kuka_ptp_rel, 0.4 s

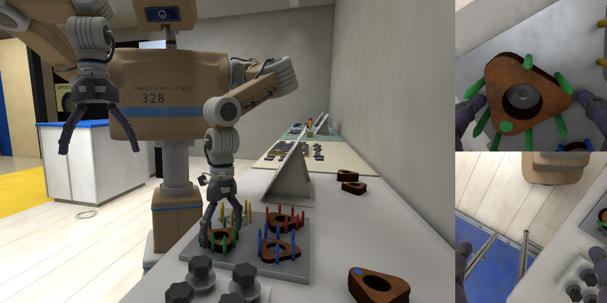R joints 115 19 -101 102 -82 22 82, 375 -164 267, 0 0 -100, 0 100 0, 126, tips 0 -74 146, 0 74 147. L joints 85 4 -115 79 -64 0 112, 385 106 38, 0 0 -100, -58 81 0, 102, tips 0 59 146, 0 -59 147. Torso joints 615. Base. Camera 984 -7 352, -96 21 -17, 21 98 0

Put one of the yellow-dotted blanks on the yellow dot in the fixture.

L: PTP_REL {A1 4.63, A2 2.78, A3 3.42, A4 5.91, A5 -4.22, A6 1.73, A7 2.43}
